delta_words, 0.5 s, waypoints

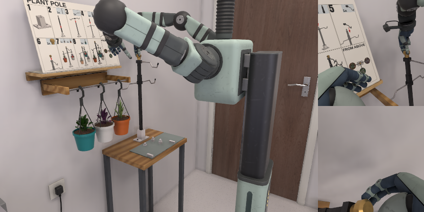R -125 65 1437, 11 99 -4, -28 7 96, 23, tips 12 20 104, 20 55 105, 6 57 106, -8 37 47. L -162 45 1096, 39 72 58, 63 24 -73, 81, tips 13 10 103, 18 -89 104, 3 -89 105, -11 -90 102. Base. Camera 1333, 0 26 97, 100 1 0

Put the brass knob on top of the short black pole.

R left 3 cw 33 close 15t503519495i499490497m499491496r500500500 L away 1 tipaway 0 B500500500
